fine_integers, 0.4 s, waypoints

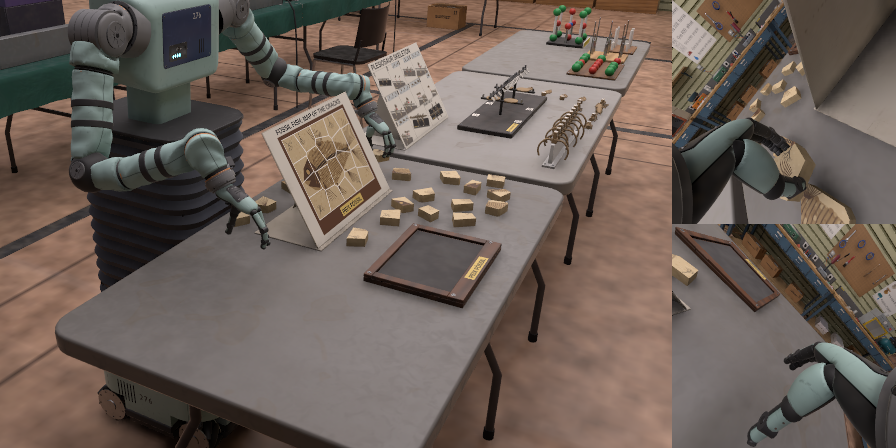R 451 -299 106, 0 0 -100, 100 -9 0, 81, tips 13 -10 103, 18 89 104, 3 90 105. L 437 406 70, 0 0 -100, -99 15 0, 38, tips 12 -15 104, 17 -63 105, 4 -66 106. Base. Camera 1209 -1375 771, -41 80 -44, 89 46 2
45129,-29918,10627,23133,21226,8,8060,1265,-1041,10328,1781,8902,10427,341,8964,10527,43694,40634,7033,20467,-23823,65,3750,1201,-1451,10431,1731,-6275,10518,380,-6647,10572,0,0,0

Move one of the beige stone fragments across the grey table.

45106,-29929,10608,23141,21233,24,8060,1258,-1031,10331,1785,8896,10429,337,8960,10529,55683,40054,6587,18671,-25354,-28,2264,1235,-3242,10039,1776,-5354,10340,346,-5813,10395,-2,6,-1
